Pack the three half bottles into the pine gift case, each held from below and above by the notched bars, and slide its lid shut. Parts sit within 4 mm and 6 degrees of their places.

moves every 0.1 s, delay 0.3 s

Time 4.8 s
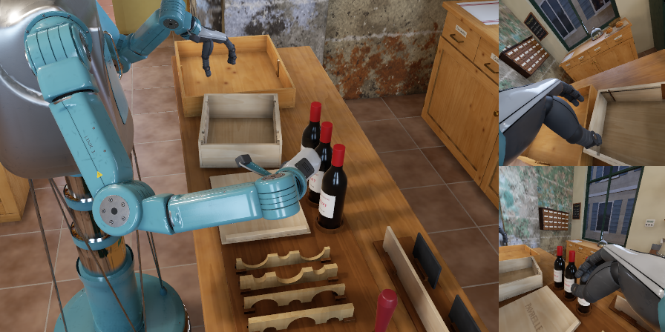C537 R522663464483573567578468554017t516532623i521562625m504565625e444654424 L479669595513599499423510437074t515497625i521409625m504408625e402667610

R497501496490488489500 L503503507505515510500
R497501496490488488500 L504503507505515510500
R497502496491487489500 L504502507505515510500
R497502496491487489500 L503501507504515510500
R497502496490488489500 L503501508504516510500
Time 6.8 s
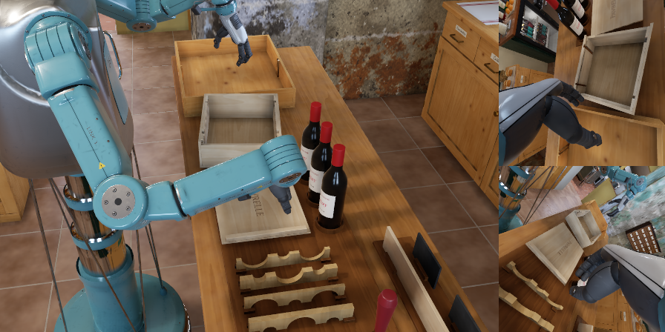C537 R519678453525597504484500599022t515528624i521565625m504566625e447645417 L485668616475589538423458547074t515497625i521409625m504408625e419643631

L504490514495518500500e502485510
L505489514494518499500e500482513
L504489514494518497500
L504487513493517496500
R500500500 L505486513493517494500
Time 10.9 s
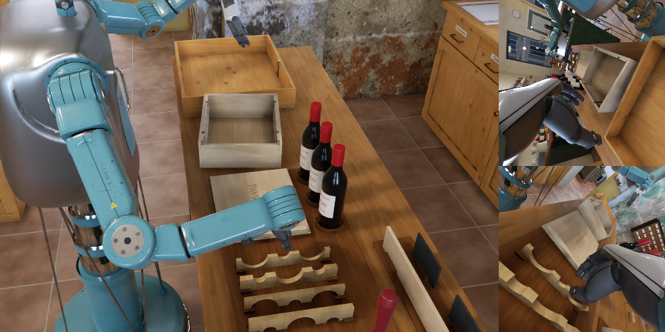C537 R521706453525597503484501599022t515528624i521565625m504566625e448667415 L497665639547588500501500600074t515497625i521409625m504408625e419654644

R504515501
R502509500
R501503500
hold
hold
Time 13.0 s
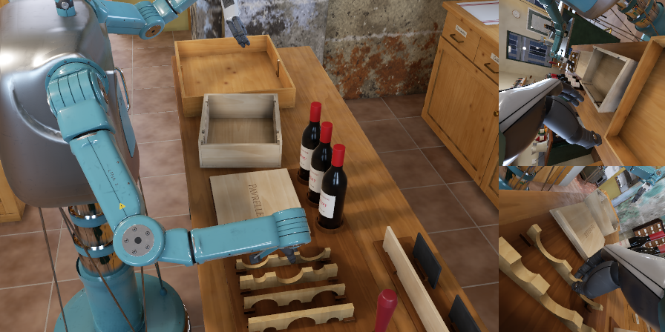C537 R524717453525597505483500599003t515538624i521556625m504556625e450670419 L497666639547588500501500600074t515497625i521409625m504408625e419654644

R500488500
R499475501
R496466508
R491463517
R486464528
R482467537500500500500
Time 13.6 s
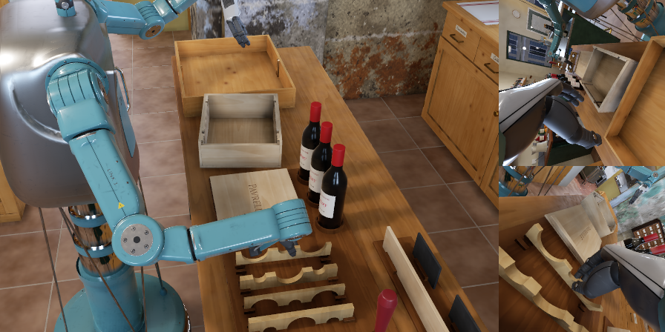C537 R524710454525597504483500599003t515538624i521556625m505556625e450669418 L497666639547588500501500600074t515497625i521409625m504408625e419654644

R481474545500501500500
R483480550500502500500
R486488553501503500500
R489494554501504500500
R490498555501504500500
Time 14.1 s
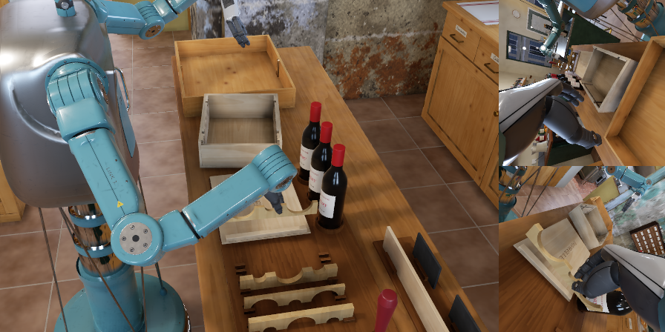C537 R516693472526597503484501599003t515538624i521556625m505556625e451667417 L497666639547588500501500600074t515497625i521409625m504408625e419654644

R490499556501504500500e516516533
R490499556501504500500e516516538
R490498556500504500500e515513540
R490498556500504500500e514510541
R490499556501504500500e513509543
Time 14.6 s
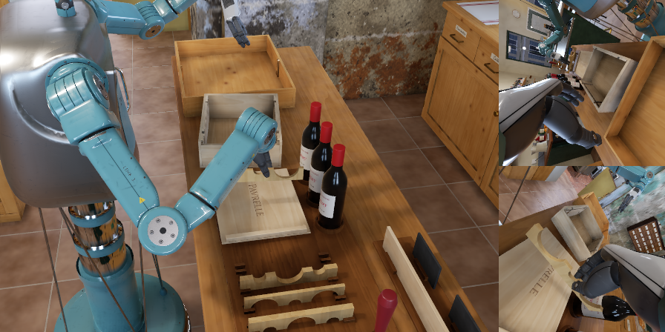C537 R510690502526597502492500600003t515538624i521556625m505556625e458673429 L497666639547588500501500600074t515497625i521409625m504408625e420654644

R491500556501503500500e511508545
R492500556501503500500
R493500556
R493500556
R494500556e510492543
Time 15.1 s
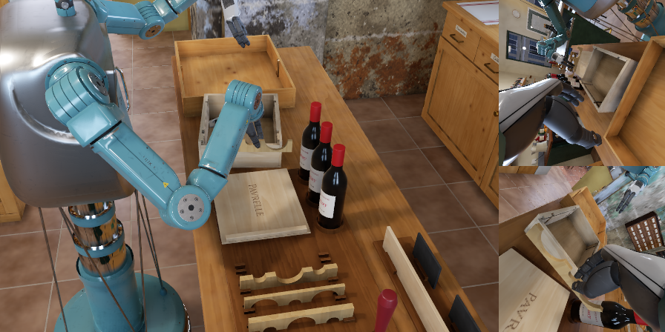C537 R505690532526597500499500600003t515538624i521556625m505556625e466679452 L497666639547588500501500600074t515497625i521409625m504408625e419654644

R495500556e516482536
R495500555e515479535
R495501555e506482541
R494501556e500484545
R494501556e503477543
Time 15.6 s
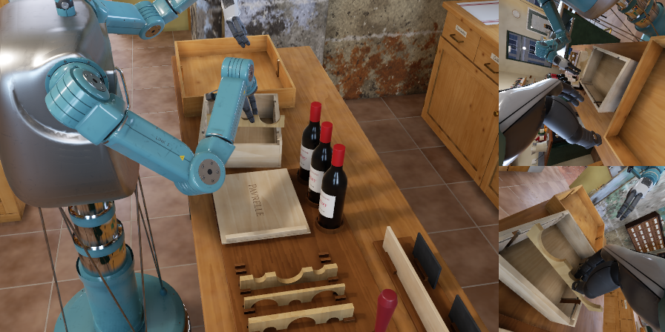C537 R502690562526597500500500600003t515538624i521556625m505556625e472675475 L497666639547588500501500600074t515497625i521409625m504408625e419654644

R495502555e506469539
R497504551e504466537
R498508540e500472531
R499510528501500500500e497482522
R500507514e497492511
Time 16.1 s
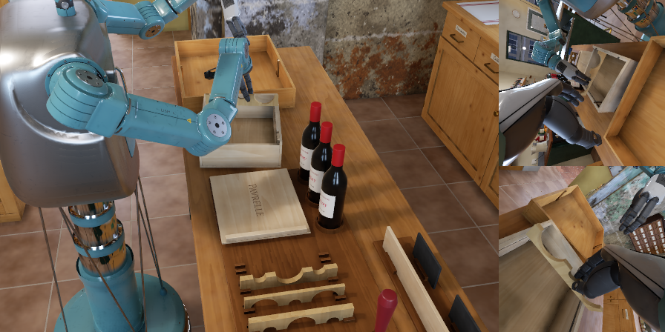C537 R499690592526597500500501600003t515538624i521556625m505556625e475662498 L497666639547588500501500600074t515497625i521409625m504408625e419654644

R501503504
hold
hold
hold
hold
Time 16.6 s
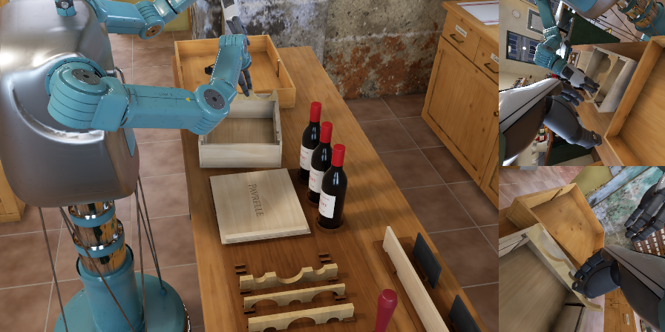C537 R498693602526597500500500600003t515538624i521556625m505556625e474654508 L497666639547588500501500600074t515497625i521409625m504408625e419654644

R499501502499498500500
R499502503497496501500e500491506
R499504503
R500507501e502496501
R500509500e502498499
R501508499e502498499
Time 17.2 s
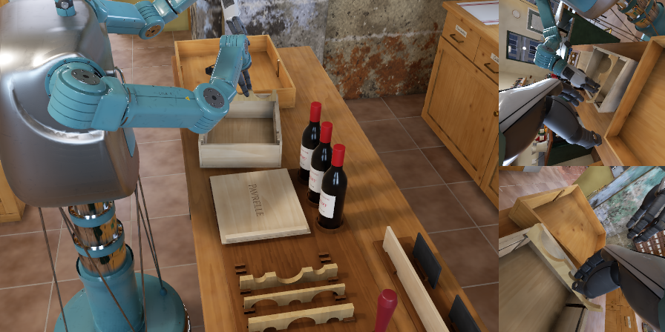C537 R498694603525597499497502600003t515538624i521556625m505556625e474652509 L497666639547588500501500600074t515497625i521409625m504408625e419654644

R500505500
hold
hold
hold
R500508500501499500500e501502497
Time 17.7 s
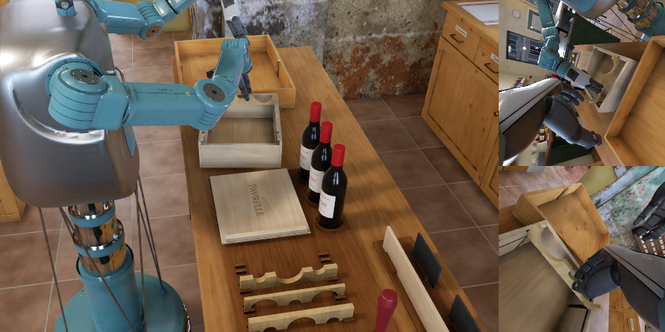C537 R498698603525597499496502600003t515538624i521556625m505556625e475651509 L497666639547588500501500600074t515497625i521409625m504408625e419654644

R500517499504500500500t502514495i500490496e503505493
R501522498509500500500e506511483
R501522497515500500500e507516475
R500522496518500500500e506519472
R500522496518500500500e502520475
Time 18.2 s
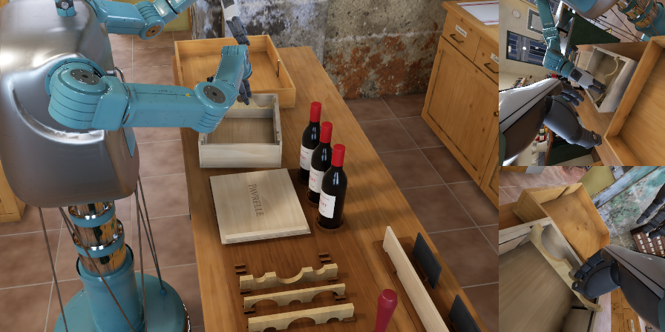C537 R498701603525597501496500600003t515538624i521556625m505556625e475652508 L497666639547588500501500600074t515497625i521409625m504408625e419654644

R500521497515500500500e497520481
R500518498512500500500
R501515498507500500500
R501512499
R500507500
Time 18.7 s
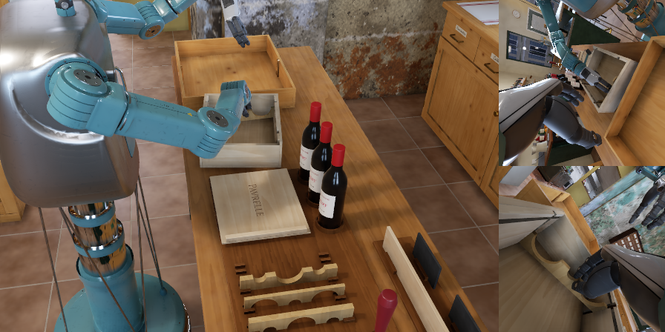C537 R498713602526592530496470595003t515538624i522556625m505556626e477661496 L497666639547588500501500600074t515497625i521409625m504408625e419654644

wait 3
R500501500t501506498i499495498m500495498
Rt500501500i500500501m500499500
R500500500t500499500i500501500m500501500
Rt500498500i500501500m500502500
R500499500t500498500i500502499m500502499
Rt500497500i500503500m500503500
Ri500503500m500503500
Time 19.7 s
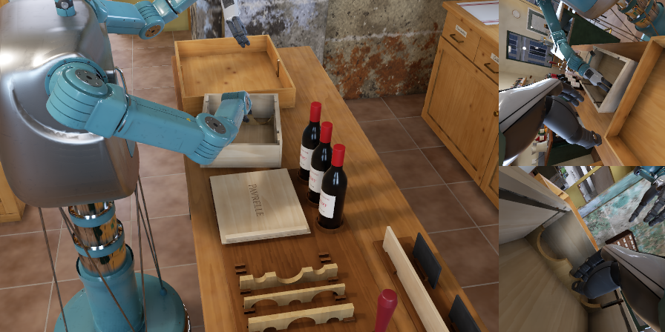C537 R498717602525591534496466594006t515537624i522558626m505558627e475665495 L497666639547588500501500600074t515497625i521409625m504408625e419654644

R500500500i500501500m500503500
R499499499t500499500m500501499
R497490497t500499500
R496479494i499500500m500499499
R496468493t500499500
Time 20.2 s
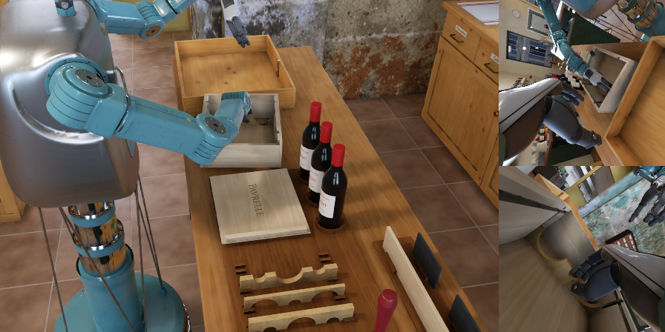C537 R498717602525591534496466594013t515534624i522561625m504562627e475665494 L497666639547588500501500600074t515497625i521409625m504408625e419654644

R496461493
R496457490
R498458484
R503469470498499499500
R506484456497499499500
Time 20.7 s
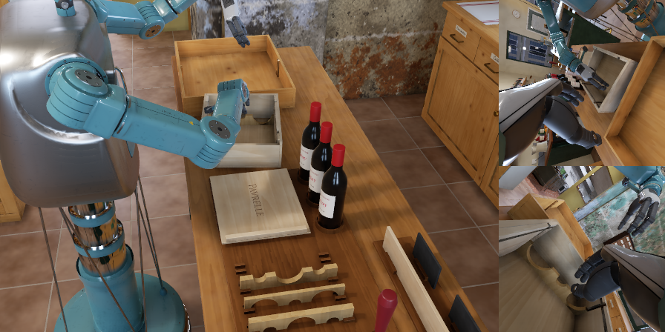C537 R496704599526590534496466594013t515533624i521561625m504562625e479663489 L497666639547588500501500600074t515497625i521409625m504408625e419654644

R508495449497499499500
R508500447497499499500e507491451
R508502447496499498500
R509503446496499498500
R509503446496499499500
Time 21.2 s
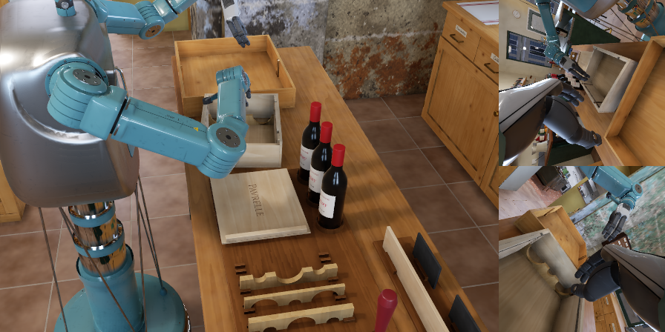C537 R498690581527591532494469595014t515533624i521561625m504562625e485658471 L497666639547588499501500600074t515497625i521409625m504408625e419654644

R509503446497499499500
R509502447497499499500
R508502447496499498500
R508502447496499498500
R509503447496499499500
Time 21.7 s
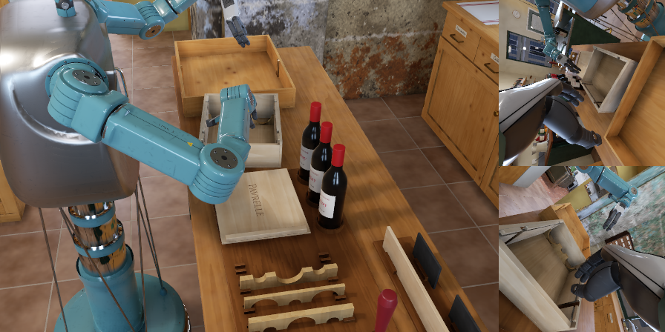C537 R502691556530592527492474596014t515533624i521561625m504562625e483652445 L497666639547588499501500600074t515497625i521409625m504408625e420654644

R509502447497499499500
R509502447497499498500e478478465
R509501447497499498500
R509501447496499499500
R509502447496499499500
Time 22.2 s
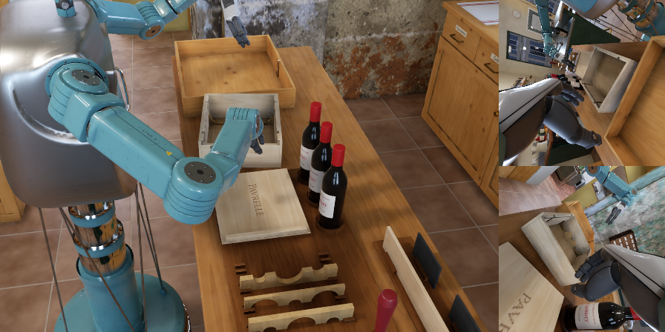C537 R507692524533592522489481598014t515533624i521561625m504562625e474643422 L497666639547588499501500600074t515497625i521409625m504408625e419654644

R509502447497499498500
R508502447497499498500
R508502447496499498500
R509502447496499498500
R509502447496498498500
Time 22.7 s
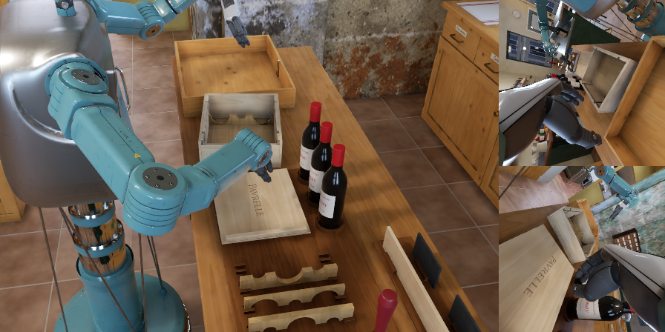C537 R511693495536592517487487598014t515533624i521561625m504562625e460634407 L497666639547588499501500600074t515497625i521409625m504408625e419654644

R509501447497498498500
R508502447497499498500
R509502447496499498500
R510505449496499498500
R513514456497499498500
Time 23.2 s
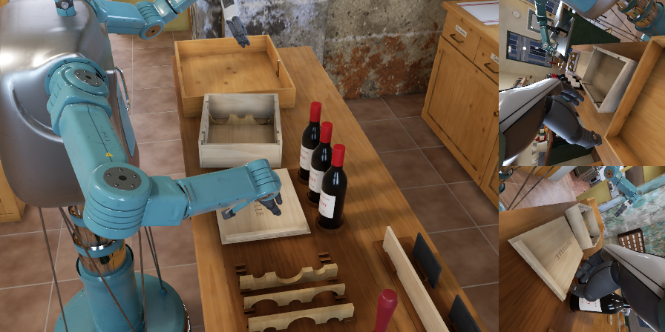C537 R516694467539591512484493599014t515533624i521561625m504562625e448628400 L497666639547588499501500600074t515497625i521409625m504408625e419654644

R516523466
R515527480498500499500
R512524492
R507514498
R502504500
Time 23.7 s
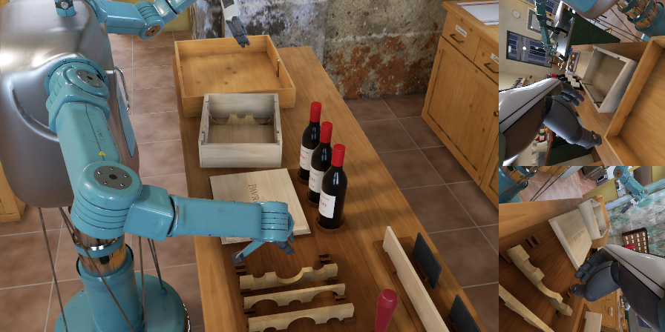C537 R522699442541591509482498598014t515533624i521561625m504562625e447627399 L497666639547588500501500600074t515497625i521409625m504408625e419654644

hold
hold
R505510501t500496500i500504500m500503500
R509518502t500493500i500507500m500506500
R509520502
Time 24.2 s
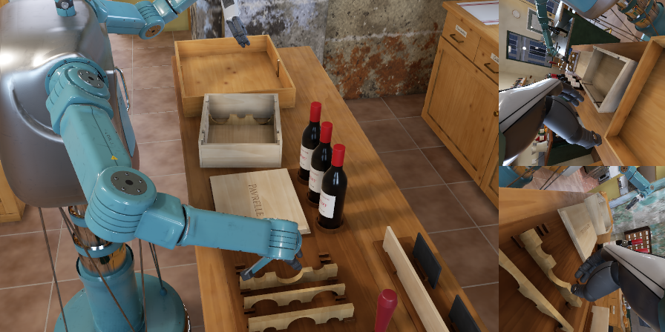C537 R525706440542590508483500598014t515533624i521561625m504562625e450631401 L497666639547588500501500600074t515497625i521409625m504408625e419654644

R508518501e512508508
R507516502
R507513502
R503508500
hold
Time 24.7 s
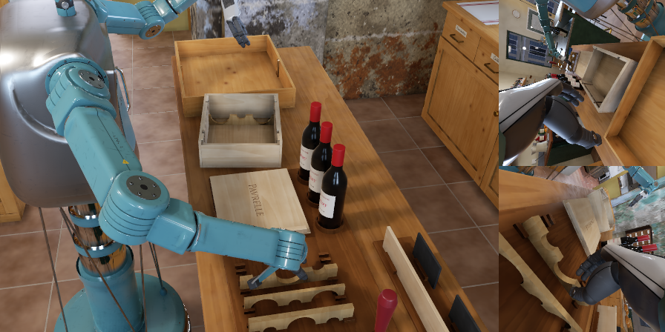C537 R529714440542591508483500598026t515526624i521567625m504567625e455635404 L497666639547588500501500600074t515497625i521409625m504408625e419654644

R500500499
hold
Rt500502501i500497500m500497500
Rt500504501i500495500m500495500
Ri500495500m500495500
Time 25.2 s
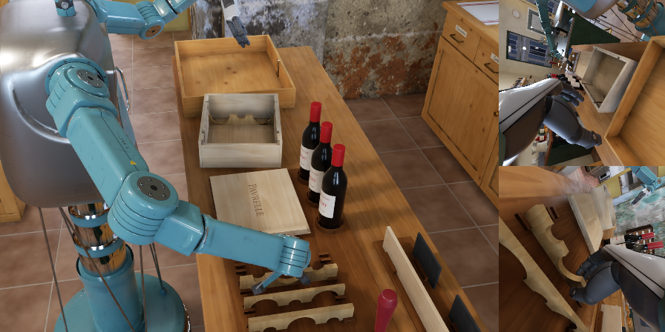C537 R530717441542590507483500598027t515526624i521568625m504567625e457637406 L497666639547588500501500600074t515497625i521409625m504408625e419654644

Rt500506500i500495500m500495500
Rt500506500i500495500m500495500
Rt500506500i500495500m500495500
R500500500t500506500i500494500m500494500
Rt500503499i500498499m500499499
Rt501508497i500495498m500498498
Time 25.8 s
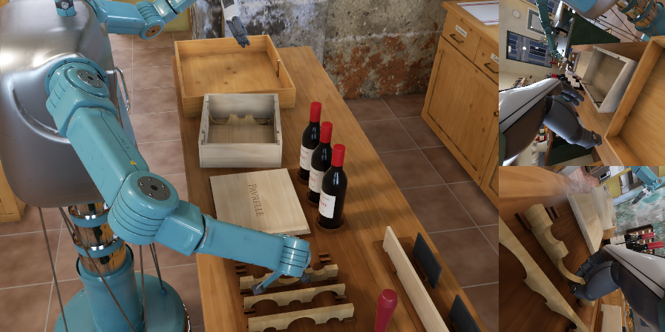C537 R530717441542590507483500598014t515532625i521561626m504561626e457637406 L497666639547588500501500600074t515497625i521409625m504408625e419654644

Rt501514494i500492496m500497497
Rt502517494i500489496m500495498
Rm500494498
Rt501515495
hold
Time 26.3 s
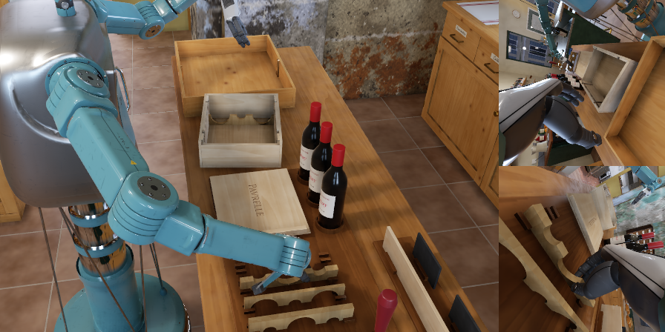C537 R530717441542590507483500598010t515535625i521559626m504559625e457637406 L497666639547588500501500600074t515497625i521409625m504408625e419654644

hold
R500488500
R499476501
R497468508
R493467519
